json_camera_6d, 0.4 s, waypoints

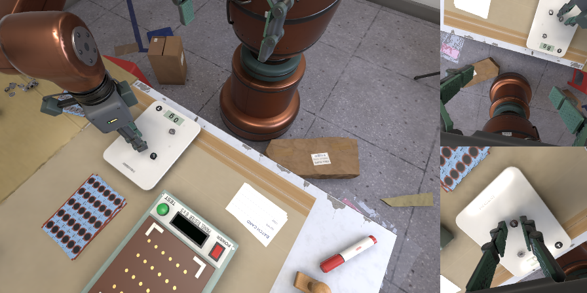R -204 -18 508, 2 41 91, -50 -78 37, 28. L 7 -176 334, 2 41 91, -82 -51 25, 138. Camera 1247, -2 -42 -91
{"right": {"position": [-0.204, -0.018, 0.508], "rotation": [-0.866, 0.463, -0.192, -0.501, -0.784, 0.367], "gripper": 0.028}, "left": {"position": [0.007, -0.176, 0.334], "rotation": [-0.571, 0.752, -0.330, -0.821, -0.514, 0.250], "gripper": 0.138}}

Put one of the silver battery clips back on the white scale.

{"right": {"position": [-0.205, -0.013, 0.516], "rotation": [-0.836, 0.505, -0.213, -0.548, -0.756, 0.358], "gripper": 0.028}, "left": {"position": [0.007, -0.176, 0.334], "rotation": [-0.571, 0.751, -0.330, -0.821, -0.514, 0.250], "gripper": 0.138}}
